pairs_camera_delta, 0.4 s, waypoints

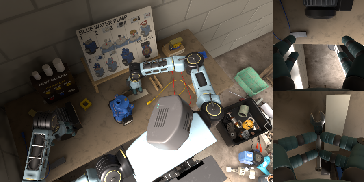R -15 -14 1318, -4 43 90, 47 80 -37, 4, tips 19 -10 109, 19 10 108, -19 9 108, -19 -9 108. L -351 210 984, -4 45 89, 88 -41 25, 86, tips 19 51 131, 19 -51 131, -19 -51 131, -19 51 132. Base. Camera 2009, 4 -45 -89

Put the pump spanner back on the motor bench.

R: position x=-73 y=+10 z=+30 rotation rx=+1.0 ry=-0.9 rz=+0.2 grip=-4 thumb thumb_x=+0 thumb_y=+5 thumb_z=-3 index index_x=+0 index_y=-6 index_z=-4 middle middle_x=+0 middle_y=-6 middle_z=-5 ring ring_x=+0 ring_y=+5 ring_z=-4 | L: position x=+0 y=+0 z=+0 rotation rx=-0.1 ry=-0.3 rz=-0.5 grip=+1 thumb thumb_x=+1 thumb_y=-1 thumb_z=+0 index index_x=+0 index_y=+0 index_z=+0 middle middle_x=+0 middle_y=-1 middle_z=+0 ring ring_x=+0 ring_y=+1 ring_z=+0 | base forward=+0 left=+0 turn_left=+0.0
